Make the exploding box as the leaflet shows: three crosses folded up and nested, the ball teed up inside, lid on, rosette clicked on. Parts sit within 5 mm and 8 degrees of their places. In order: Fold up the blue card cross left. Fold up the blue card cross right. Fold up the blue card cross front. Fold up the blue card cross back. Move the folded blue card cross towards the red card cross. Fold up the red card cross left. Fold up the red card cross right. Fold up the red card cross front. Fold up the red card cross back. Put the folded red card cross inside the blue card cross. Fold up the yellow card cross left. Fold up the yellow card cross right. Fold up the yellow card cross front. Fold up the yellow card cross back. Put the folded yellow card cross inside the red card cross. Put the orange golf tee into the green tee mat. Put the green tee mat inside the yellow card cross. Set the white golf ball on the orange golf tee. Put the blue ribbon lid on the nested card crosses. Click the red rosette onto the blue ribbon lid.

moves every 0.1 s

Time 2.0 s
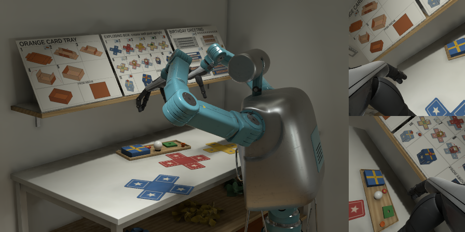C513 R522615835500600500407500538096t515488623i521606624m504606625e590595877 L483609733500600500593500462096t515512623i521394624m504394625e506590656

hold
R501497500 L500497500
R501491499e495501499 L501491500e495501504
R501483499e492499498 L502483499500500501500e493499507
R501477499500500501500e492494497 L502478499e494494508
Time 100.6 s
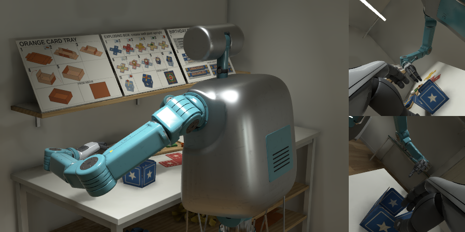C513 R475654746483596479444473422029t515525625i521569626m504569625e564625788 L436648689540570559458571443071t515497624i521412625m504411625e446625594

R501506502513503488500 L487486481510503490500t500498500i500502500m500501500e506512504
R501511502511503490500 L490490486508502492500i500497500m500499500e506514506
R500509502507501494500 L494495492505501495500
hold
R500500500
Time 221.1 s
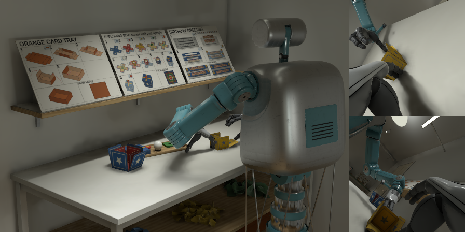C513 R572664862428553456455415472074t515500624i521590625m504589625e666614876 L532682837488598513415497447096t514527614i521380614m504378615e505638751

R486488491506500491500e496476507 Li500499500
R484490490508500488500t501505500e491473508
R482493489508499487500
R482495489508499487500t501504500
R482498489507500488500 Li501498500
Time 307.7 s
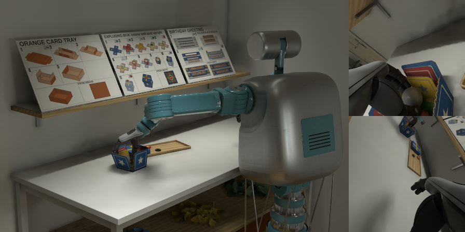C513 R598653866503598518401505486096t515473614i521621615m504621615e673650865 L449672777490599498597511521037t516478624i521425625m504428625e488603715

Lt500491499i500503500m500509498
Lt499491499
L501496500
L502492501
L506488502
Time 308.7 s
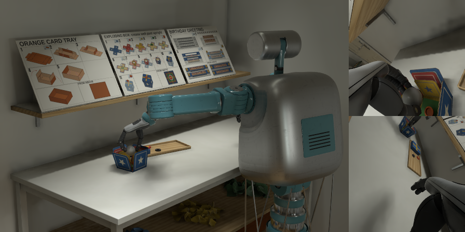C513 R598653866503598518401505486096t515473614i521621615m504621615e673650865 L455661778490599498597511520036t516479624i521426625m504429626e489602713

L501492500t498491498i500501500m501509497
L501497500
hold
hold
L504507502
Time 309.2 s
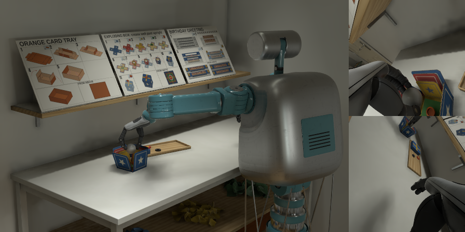C513 R598653866503598518401505486096t515473614i521621615m504621615e673650865 L455660778490599498597511521036t515479624i521426625m504429626e489602712

L508514503
L507518503
L504519502
L501516500
L500511500
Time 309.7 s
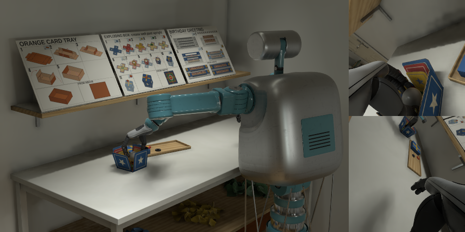C513 R598653866503598518401505486096t515473614i521621615m504621615e673650865 L458669779490599498597511520036t515479624i521426625m504429626e487603715

hold
hold
hold
L500501500
hold
L499501499
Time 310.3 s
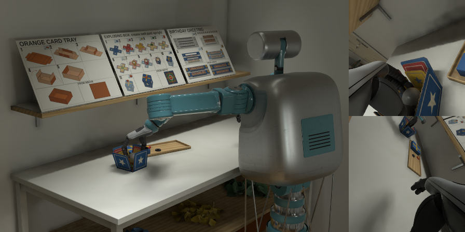C513 R598653866503598518401505486096t515473614i521621615m504621615e673650865 L458670779490599498597511520036t515479624i521426625m504429626e487603716

L498500499
L498500499
L498500499
L497500499
L497500499
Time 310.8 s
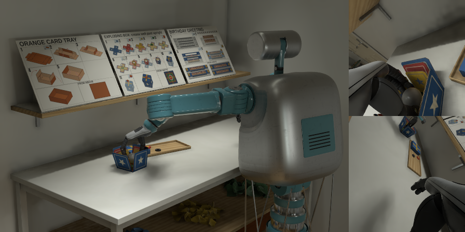C513 R598653866503598518401505486096t515473614i521621615m504621615e673650865 L457670779490599498597511521036t515479624i521426625m504429626e488603715

hold
hold
hold
L500494500
L500488500
L500483500
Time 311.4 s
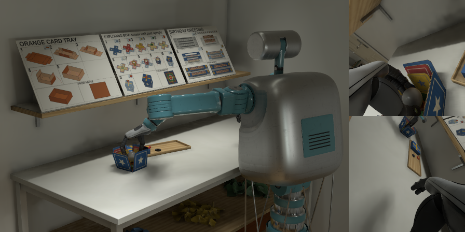C513 R598653866503598518401505486096t515473614i521621615m504621615e673650865 L456668779490599498597511521036t515479624i521426625m504429626e488603714

L500481500
L500483500
L500487500
hold
L500498500
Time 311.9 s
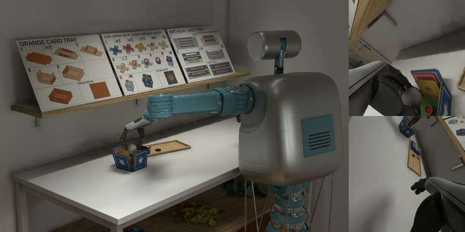C513 R598653866503598518401505486096t515473614i521621615m504621615e673650865 L456660779490599498597511521036t515479624i521426625m504429626e489602713

hold
hold
L502508501
L504516502
L503520502e496498506
L502519501
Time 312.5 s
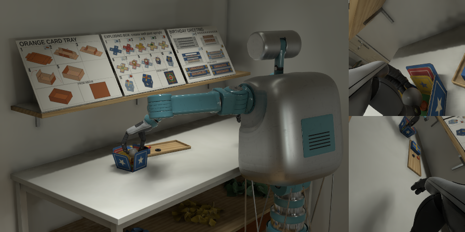C513 R598653866503598518401505486096t515473614i521621615m504621615e673650865 L457666779490599497597511520036t515479624i521426625m504429626e488602715

L501514500
L501511499
L500505500
hold
L500501500
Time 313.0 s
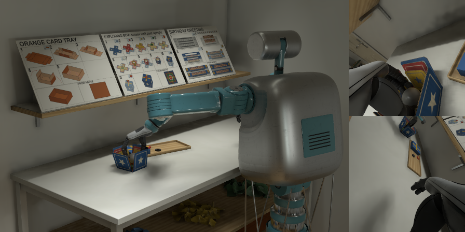C513 R598653866503598518401505486096t515473614i521621615m504621615e673650865 L458671779490599498597511521036t515479624i521426625m504429626e487602716

hold
hold
L499501500
L498501499
L497501499
L496501499
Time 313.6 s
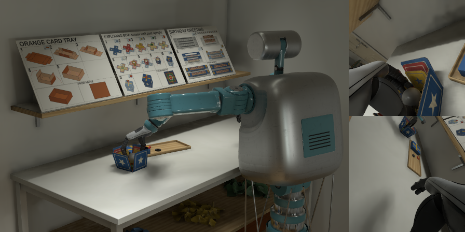C513 R598653866503598518401505486096t515473614i521621615m504621615e673650865 L457671779490599498597511521036t515479624i521426625m504429626e487602716

L496501498
L497501498t499490498i500499500
L498501499
hold
Li500502500m500508498
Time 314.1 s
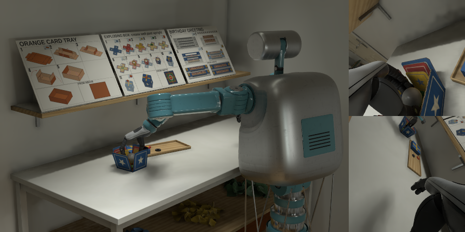C513 R598653866503598518401505486096t515473614i521621615m504621615e673650865 L456671779490599498597511521037t515479624i521425625m504429626e488602715

hold
hold
L499501499
L498501498
L498501498
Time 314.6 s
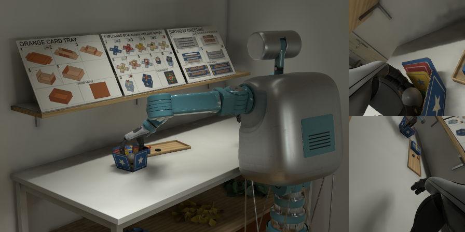C513 R598653866503598518401505486096t515473614i521621615m504621615e673650865 L455671778490599498597511521036t514479624i521426625m504429626e488602715

L498501498
hold
L499501499
L499501499
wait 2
L499501499
L499501498
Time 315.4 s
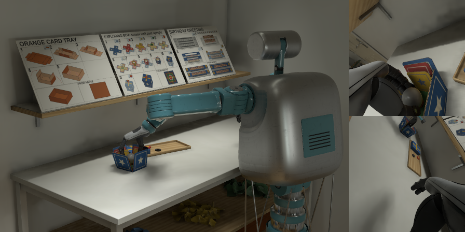C513 R598653866503598518401505486096t515473614i521621615m504621615e673650865 L455671778490599498597511520036t514479624i521426625m504429626e488603714

L498501498
hold
hold
L500501499
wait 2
L500501500
L501501501
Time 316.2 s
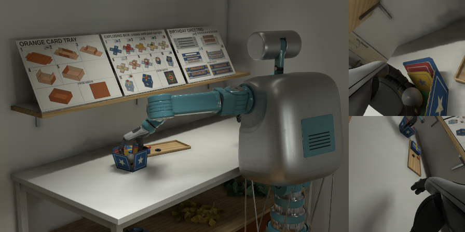C513 R598653866503598518401505486096t515473614i521621615m504621615e673650865 L455671777490599498597511521036t514479624i521426625m504429626e488603714

L502501502
L502501503
L502501503
L502500503
hold
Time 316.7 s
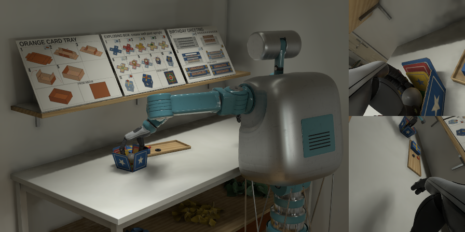C513 R598653866503598518401505486096t515473614i521621615m504621615e673650865 L456671778490599498597511521036t514479624i521426625m504429626e488602715

L501501501
hold
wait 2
Lt500495500i500501500m500505499
L500500501t500501500i500501500m500501500
Li500499500m500499500
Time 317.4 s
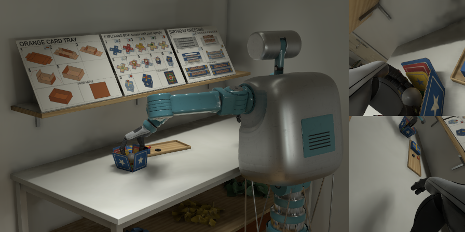C513 R598653866503598518401505486096t515473614i521621615m504621615e673650865 L456670779490599498597511521037t514480624i521426625m503428626e487602715

Lt500501500i500498500m500498500
Lt500502500i500497500m500497500
Lt500503500i500496500m500497500
Lt500504500m500496500
Lm500496500
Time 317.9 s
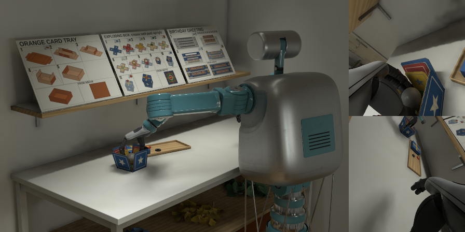C513 R598653866503598518401505486096t515473614i521621615m504621615e673650865 L456671779490599498597511521045t514483624i521422625m503424626e487602715

Lm501497499
hold
Lt501500500
hold
L500496500
L500488499
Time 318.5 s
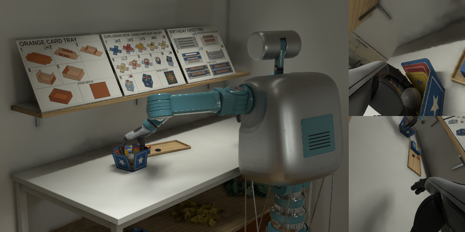C513 R598653866503598518401505486096t515473614i521621615m504621615e673650865 L456670779490599498597511521048t515485624i521421625m504421625e488602715

L500478499
L500471500
L500471500
L500475500
L500482500
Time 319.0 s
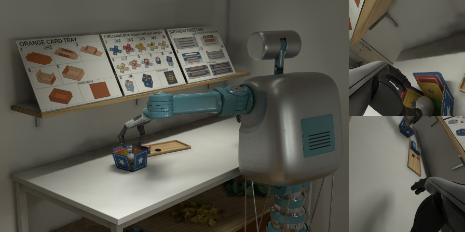C513 R598653866503598518401505486096t515473614i521621615m504621615e673650865 L456656779490599498597511520048t515485624i521421625m504421625e489601712

L500492500
hold
hold
hold
L500508500
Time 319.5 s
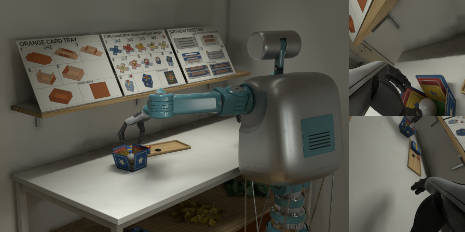C513 R598653866503598518401505486096t515473614i521621615m504621615e673650865 L456655779490599498597511521048t515485624i521421625m504421625e489601712

L499517499
L499524499
L499526499
L500524499
L500521500
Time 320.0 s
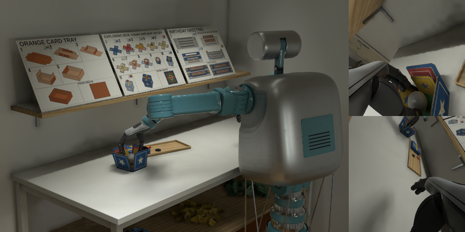C513 R598653866503598518401505486096t515473614i521621615m504621615e673650865 L455667778490599497597511521048t515485624i521421625m504421625e488602713

L500516500
L500511500
hold
L500501500
L500500500
hold
Lt500497500i500503500m500503500
Lt500495500i500509500m500508500
